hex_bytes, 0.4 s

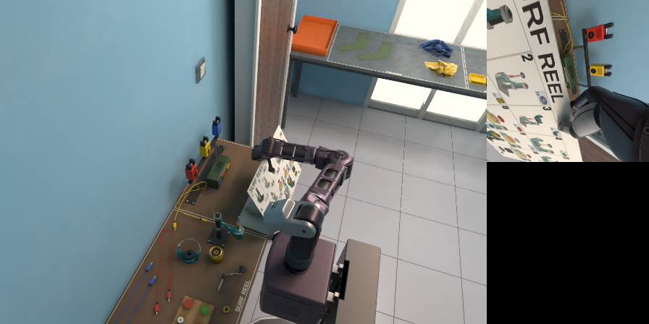R 114 1121 1025, 48 73 48, -88 37 31, 0, tips 13 32 105, 21 42 106, 5 44 105, -8 36 47, -18 35 43. Base. Camera 1373, 1 74 67, 100 -2 0

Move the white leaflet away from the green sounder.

800800800800800800B4A7FF6E980781692780C8038F480E8017E481A7FC7F3828800800800
